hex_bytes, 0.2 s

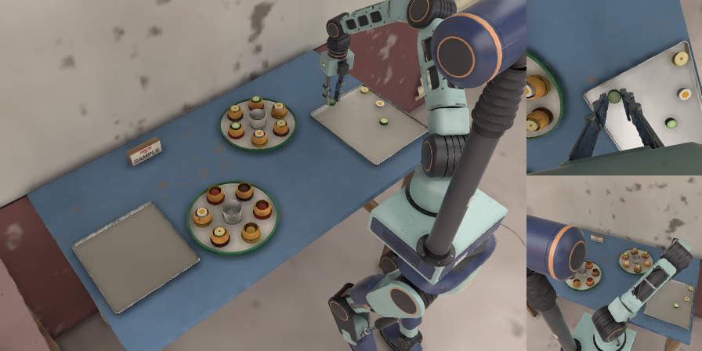R 225 1151 1387, 0 100 1, 90 0 44, 29. Base. Camera 1217, -1 75 67, 100 1 0

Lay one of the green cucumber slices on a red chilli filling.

75E64F709800800800CA5800800800
